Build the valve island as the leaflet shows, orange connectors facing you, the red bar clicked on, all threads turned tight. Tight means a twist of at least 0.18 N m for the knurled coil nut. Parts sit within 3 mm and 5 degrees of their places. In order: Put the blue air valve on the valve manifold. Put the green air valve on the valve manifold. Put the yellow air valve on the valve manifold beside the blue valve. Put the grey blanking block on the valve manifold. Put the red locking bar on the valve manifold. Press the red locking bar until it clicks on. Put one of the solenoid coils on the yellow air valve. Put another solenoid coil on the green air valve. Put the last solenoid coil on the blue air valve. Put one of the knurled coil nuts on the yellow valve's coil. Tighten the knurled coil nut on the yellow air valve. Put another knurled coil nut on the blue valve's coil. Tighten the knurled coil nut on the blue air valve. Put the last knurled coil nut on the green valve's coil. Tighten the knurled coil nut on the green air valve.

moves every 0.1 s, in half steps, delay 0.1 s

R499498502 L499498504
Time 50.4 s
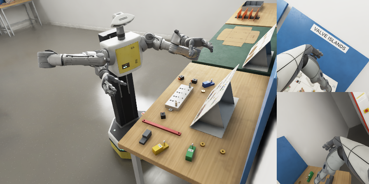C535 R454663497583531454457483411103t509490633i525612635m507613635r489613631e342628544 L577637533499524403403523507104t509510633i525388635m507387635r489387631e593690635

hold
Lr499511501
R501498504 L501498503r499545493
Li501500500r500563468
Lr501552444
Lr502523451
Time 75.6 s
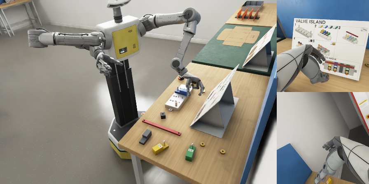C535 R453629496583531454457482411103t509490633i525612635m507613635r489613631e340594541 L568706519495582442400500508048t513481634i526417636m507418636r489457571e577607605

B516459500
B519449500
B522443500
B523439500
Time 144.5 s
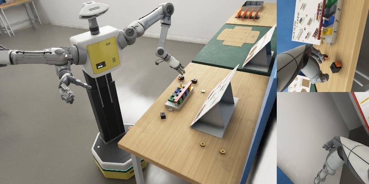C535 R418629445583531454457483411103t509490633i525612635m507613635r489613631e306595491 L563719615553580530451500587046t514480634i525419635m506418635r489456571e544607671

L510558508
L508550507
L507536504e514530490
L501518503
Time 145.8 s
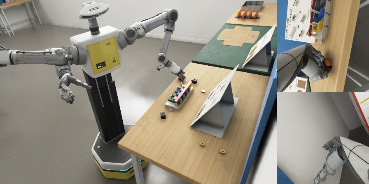C535 R418629445583531454457483411103t509490633i525612635m507613635r489613631e306595491 L565731617553579530452499588028t515471634i525428636m507427635r489456571e551617665

Lt502476492i498514496m499512495r500500498
Lt505461483i497520493m499518492r500500497
Lt504462483r500500497
Lt504463484i498521492m499519492r500500497
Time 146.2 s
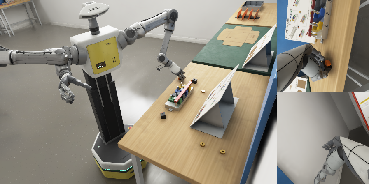C535 R418629445583531454457483411103t509490633i525612635m507613635r489613631e306595491 L566731617553579530452499588024t515470634i525429636m507429635r489456569e551617665

Lt504465486i498521493m499518493r500500497
Lt503469488i498519494m499516494r500500497
L499496502t502474491i497515495m499513495r500499497
L499480502t502479493i497512496m499511496r500499497
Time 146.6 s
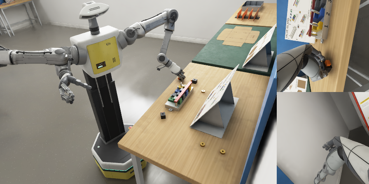C535 R418629445583531454457483411103t509490633i525612635m507613635r489613631e306595491 L566731616553579530452499588024t515470634i526430636m507429635r489456565e551617665

L497460501498502499500t501482495i498511497m500509497r500499497
L496440501498512499500t501484495i499510497m500508497
L496428501500524500500t501483495r500499498
L496424499500532500500t501481495i499511497
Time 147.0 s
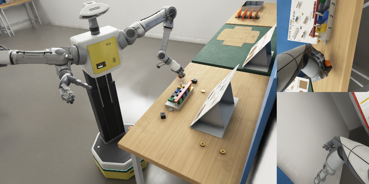C535 R418629445583531454457483411103t509490633i525612635m507613635r489613631e306595491 L566723616555579527456500590025t515470634i526430636m507429635r489455561e544607671

L495424496500536500500t502478493i498512496m499510496r500499499
L494420492500538500500t502474492i498514496m499512496
L495416484499540502500t502475492
L493420477497540501500t502474492
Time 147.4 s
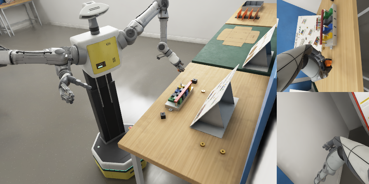C535 R418629445583531454457483411103t509490633i525612635m507613635r489613631e306595491 L565709615560579514477499597025t515470634i526430635m507430635r489454560e533594678

L491428471499538502500t502475492e424470544
L491444471500532500500t502476493i498513496m500510496e443494537
L491456470500526500500t501478493i498512496e462508531
L492462468499522502500t501480494i498511496m500509496e482498511
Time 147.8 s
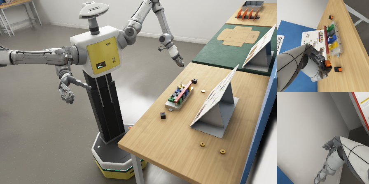C535 R418629445583531454457483411103t509490633i525612635m507613635r489613631e306595491 L563694608561579498504500600025t515470634i526430636m507430635r489454560e518587685

L494462462499522502500t501481495i498510497m499508497e506464470
L492468451500526500500t501481495
L485476433502532501500t501479494i499511497m499509497
L480490417501536503500t501478494e560462413
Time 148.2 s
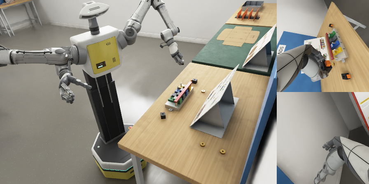C535 R418629445583531454457483411103t509490633i525612635m507613635r489613631e306595491 L562687600561579487520500598025t515471634i525430635m507430635r489454560e518581681

L478510410499536502500t501479494e572494421
L479540414499532502500t501480494e583540442
L483562426500528500500t501481494i498511497e586574464
L488580449498522499500t501481495i498510497m500508497e580596483
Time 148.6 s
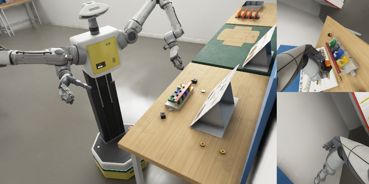C535 R418629444583531454457483411103t509490633i525612635m507613635r489613631e306595491 L558689582555579474544499590025t515471634i526430636m507429635r489454560e532579666

L493584472498516499500t501481495e563600496
L495570490498510499500t501480494i499511497m500509497
L496544499t501480494
L496520501t501481494
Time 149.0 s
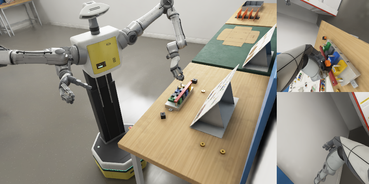C535 R418629445583531454457483411103t509490633i525612635m507613635r489613631e306595491 L557706574551579467555500584025t515471634i526430636m507429635r489454560e545598665

L496504501t501481495
Lt501482495i498510497
Lt501482495m499508497
Lt501481495
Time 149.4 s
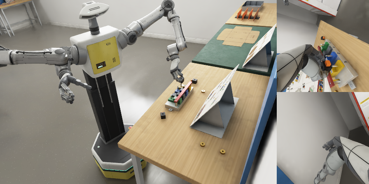C535 R418629445583531454457483411103t509490633i525612635m507613635r489613631e306595491 L557708574551579467555500584025t515471634i526430636m507429635r489454560e546602666

Lt501481495
Lt501481494
Lt501481494
L495498502t501481494m500509496
Lt501480494i498511497
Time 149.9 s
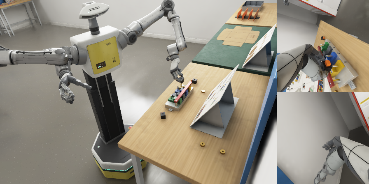C535 R418629445583531454457483411103t509490633i525612635m507613635r489613631e306595491 L557708574551579467555500584025t515470634i526430636m507429635r489454560e546602666

Lt501478493i498512496m500510496
Lt502477493m499510496
Lt502476492i499513496
Lt502476492m499511496
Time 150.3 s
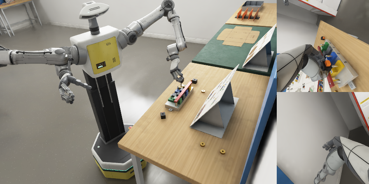C535 R418629445583531454457483411103t509490633i525612635m507613635r489613631e306595491 L557708574551579467555500584025t515471634i525430635m507430635r489454560e546602666

Lt502475492
Lt502476492i498513496
Lt502477492
Lt501477493i498512496m499510496e501492490
Lt501478493
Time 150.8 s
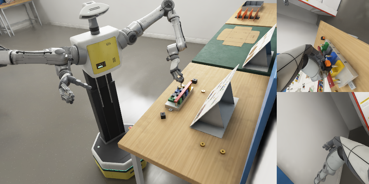C535 R418629445583531454457483411103t509490633i525612635m507613635r489613631e306595491 L557708574551579467555500584025t515470634i526430635m507430635r489454560e546602665

Lt501478493
Lt501478493e504490489
Lt501477493e505486479
Lt501477493m500510496e506482477
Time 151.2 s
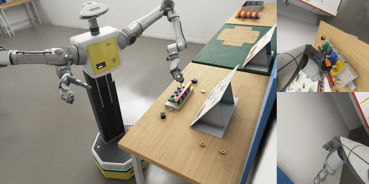C535 R418629445583531454457483411103t509490633i525612635m507613635r489613631e306595491 L557708573551579467555500584025t515471634i526430635m507430635r489454560e546600664

Lt501477493e505476466
Lt501477493e507468456
L498498499t501477493e507474456
L499502497498500499500t501478493e507498481
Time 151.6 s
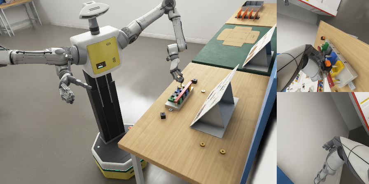C535 R418629445583531454457483411103t509490633i525612635m507613635r489613631e306595491 L556709574551579467555500584025t515471634i526430635m507430635r489454560e547595657

L498508499498498499500t501478493
L499508502497498501500t501478493
L501508504499500502500t501477493
L502506501504500508500t501477493
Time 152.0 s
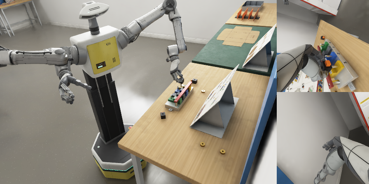C535 R418629445583531454457483411103t509490633i525612635m507613635r489613631e306595491 L557710573552579467554500584025t515471634i526430635m507430635r489454560e548597656

L503504497509500511500t501477493
L504504493510500514500t501477493
L504506495509500511500t501477493
L500504500t501477493
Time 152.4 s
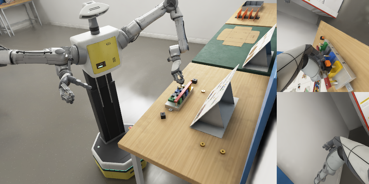C535 R418629445583531454457483411103t509490633i525612635m507613635r489613631e306594491 L557712573545584470554501584025t515470634i526430635m507430635r489454560e550591644

L496500505t502477493
L493500508t502477493
L491502508497500497500t502477493
L492504504494500492500t502477493
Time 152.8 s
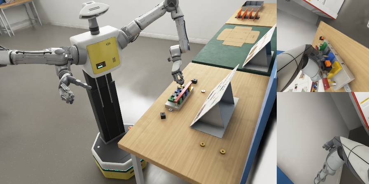C535 R418629445583531454457483411103t509490633i525612635m507613635r489613631e306595491 L557713573544585471554500584025t515471634i526430635m507430635r489454560e550591642

L495506502491500489500t502476492e502546562
L494508504491500489500t502476492
L496510505493500489500t502476492e502536530
L497510503t502476492e506514496
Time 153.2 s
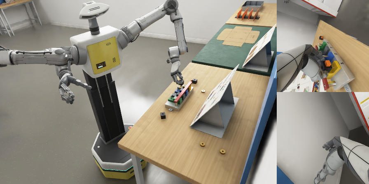C535 R418629445583531454457483411103t509490633i525612635m507613635r489613631e306595491 L556714573549581468554501584025t515471634i526430635m507430635r489454560e550598651

L497510501t502476492i498513496e510496465
L498510499498500499500t502476492m499511496e513484439
L497510501t502475492e512482424
L497508501t502475492e510478410
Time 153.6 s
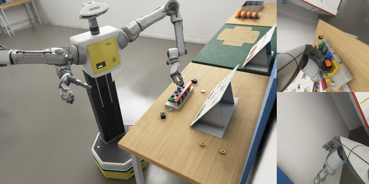C535 R418629445583531454457483411103t509490633i525612635m507613635r489613631e306595491 L556717573551579466554501584024t515470634i526430635m507430635r489454560e552599646

L499504502t502476492e507478407
L499502502t502476492e503488436
Lt502476492
Lt502476492
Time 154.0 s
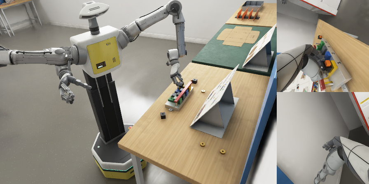C535 R418629445583531454457483411103t509490633i525612635m507613635r489613631e306595491 L556718573551579466554501584025t515470634i526430635m507430635r489454560e553595630

Lt502476492
Lt502476492
Lt502476492
Lt502476492m500510496
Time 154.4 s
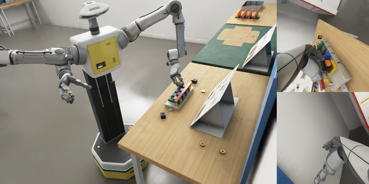C535 R418629445583531454457483411103t509490633i525612635m507613635r489613631e306595491 L557718573551579466554501584025t515470634i526430635m507430635r489454560e553595630

Lt502476492
L499498502t502476492
Lt502476492e500498483
Lt502476492
Lt502477492
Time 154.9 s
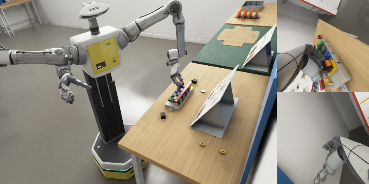C535 R418629445583531454457483411103t509490633i525612635m507613635r489613631e306595491 L557718573551579466554501584025t515470634i526430635m508429635r489454560e553595629

Lt502477492
Lt502476492
L499496502t502476492e500500506
L499494502t502475492m499511496e499500516
Lt502475492e499502521
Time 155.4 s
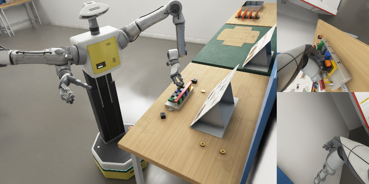C535 R418629445583531454457483411103t509490633i525612635m507613635r489613631e306595491 L557718573551579466554501584024t515470634i526430635m508429635r489454560e553594628

L500498500501500498500t502475492
L500500500t502475492e501506509
Lt502476492
Lt502476492
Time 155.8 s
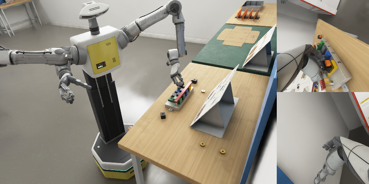C535 R418629445583531454457483411103t509490633i525612635m507613635r489613631e306595491 L557718573552578466554500584024t515470634i526430635m507429635r489454560e553595632

L499498502t502476492
Lt502476492
L497496501t502476492
L497494501t502476492
Lt502476492
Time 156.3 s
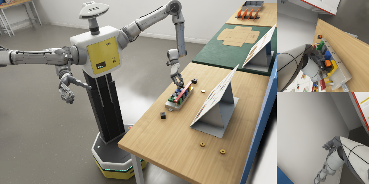C535 R418629445583531454457483411103t509490633i525612635m507613635r489613631e306595491 L557718573552579466554500584024t515470634i526430635m507429635r489454560e553595633

L499500502t502476492
L499502502t502476492
Lt502476492
Lt502476492
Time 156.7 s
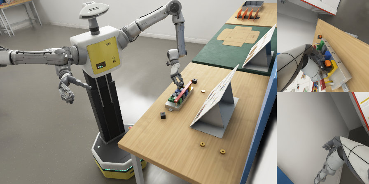C535 R418629445583531454457483411103t509490633i525612635m507613635r489613631e306595491 L557718573552579466554500584024t515470634i526430635m507429635r489454560e553595632

Lt502476492
Lt502476492
Lt502476492
Lt502476492
L497496501t502476492
L497494501t502476492
L497496501t502476492
L499500502t502476492
L499502502t502476492
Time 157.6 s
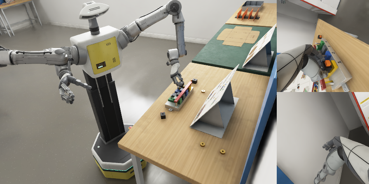C535 R418629445583531454457483411103t509490633i525612635m507613635r489613631e306595491 L557718573552579466554500584024t515470634i526430635m507429635r489454560e553595633

Lt502476492
Lt502476492
L499498502t502476492
Lt502476492
Lt502476492
L497496501t502476492
L497494501t502476492
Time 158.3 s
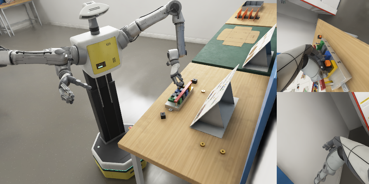C535 R418629445583531454457483411103t509490633i525612635m507613635r489613631e306595491 L557718573552579466554500584024t515470634i526430635m507429635r489454560e553595633

Lt502476492
L499500502t502476492
Lt502476492
Lt502476492
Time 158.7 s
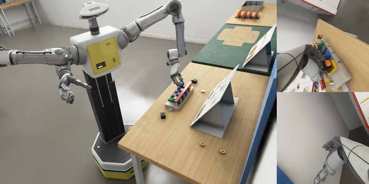C535 R418629445583531454457483411103t509490633i525612635m507613635r489613631e306595491 L557718573552579466554500584024t515470634i526430635m507429635r489454560e553595633

Lt502476492
Lt502476492
Lt502476492
Lt503476492
Lt503476492
L497496501t503476492
L497494501t503476492
L499496502t503476492
L499500502t503476492e501500484
L499502502t503476492e502502482
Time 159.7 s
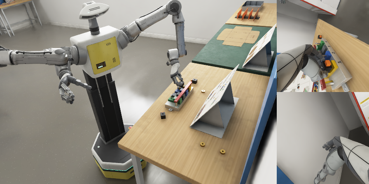C535 R418629445583531454457483411103t509490633i525612635m507613635r489613631e306595491 L557718573552579466554500584024t515470634i526430635m507429635r489454560e553595632

Lt503476492e501502492
Lt503476492
Lt503476492
Lt503476492
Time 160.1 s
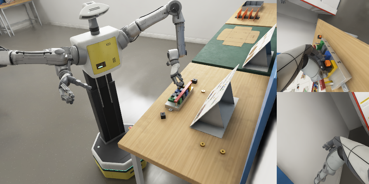C535 R418629445583531454457483411103t509490633i525612635m507613635r489613631e306595491 L557718573552579466554500584024t515470634i526430635m507429635r489454560e553595631

L497494501t503476492e500500513
Lt503476493e499500515
Lt503476492
L499502502t503476492
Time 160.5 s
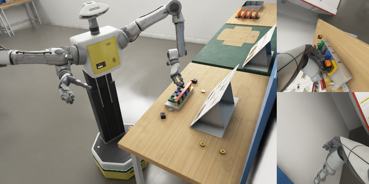C535 R418629445583531454457483411103t509490633i525612635m507613635r489613631e306595491 L557718573552578466554500584025t515470634i526430635m507429635r489454560e553595633

Lt503477493
Lt503477493
Lt503476493
Lt503477493
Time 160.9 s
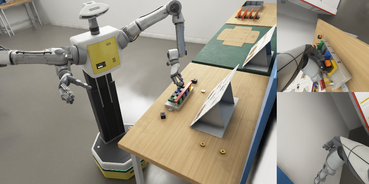C535 R418629445583531454457483411103t509490633i525612635m507613635r489613631e306595491 L557718573552579466554500584025t515470634i526430635m507429635r489454560e553596633

Lt503477493
Lt503477493i498512496m499510496
Lt503477493
R497500501 L499500502t503477493
R497504501 L499504502t503477493
R499506502e503506499 L499506502t503476492i498513496m499511496e499506489
R499506502e503510499 L499506502t503476492e499506491
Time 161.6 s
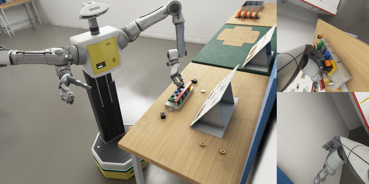C535 R418630445583531454457483411103t509490633i525612635m507613635r489613631e306595491 L557719573552579466554500584025t515470634i526430635m507429635r489454560e553596633

R499504502 L499504502t503476492e499506497
Lt503475492i498514496e501504498
Lt503474492m500512496
Lt503474492
Lt503476492m500512495
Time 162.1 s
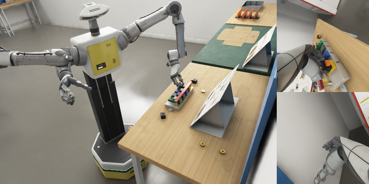C535 R418631445583531454457483411103t509490633i525612635m507613635r489613631e306596491 L557720573552578466554500584024t515470634i525429636m507429635r489454560e553597632

Lt502477493i498514496m499511496
Lt502479493i498513496
Lt501486496i499508498m500507498
L500500500t500497499i500502499m500502499
Lt500501500i500499500m501500500
Lm500499500
